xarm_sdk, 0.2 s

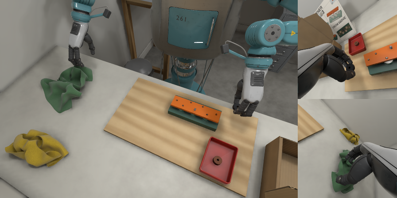R 420 -373 129, -1 -2 -100, 98 -20 -1, 60, tips 15 9 125, 21 84 125, 4 84 126. L 499 206 108, 0 0 -100, -98 -20 0, 20, tips 15 -29 124, 24 -63 126, 6 -63 125. Base. Camera 852 29 592, -53 -19 -83, -27 96 -5
right.set_servo_cartesian([419.6, -373.0, 129.4, -179.6, 1.1, 78.3])
right.set_gripper_position(532)
right.move_thumb(15.2, 9.0, 124.6)
right.move_index(21.2, 84.0, 125.2)
right.move_middle(3.9, 84.4, 125.6)
left.set_servo_cartesian([499.0, 205.8, 108.1, 179.9, 0.0, -78.6])
left.set_gripper_position(174)
left.move_thumb(15.4, -28.6, 123.9)
left.move_index(24.1, -63.2, 125.6)
left.move_middle(6.3, -63.3, 125.5)
base.move(0.0, 0.0, 0.0)

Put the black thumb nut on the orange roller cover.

right.set_servo_cartesian([419.3, -372.9, 129.0, -179.6, 1.1, 78.4])
right.set_gripper_position(539)
right.move_thumb(15.3, 8.1, 124.6)
right.move_index(21.1, 84.7, 125.2)
right.move_middle(3.9, 84.6, 125.6)
left.set_servo_cartesian([503.4, 166.9, 107.1, 179.9, 0.0, -59.1])
left.set_gripper_position(45)
left.move_thumb(17.0, -43.7, 119.9)
left.move_index(23.1, -54.6, 123.5)
left.move_middle(6.0, -55.9, 122.8)
base.move(-0.2, 0.0, 0.0)
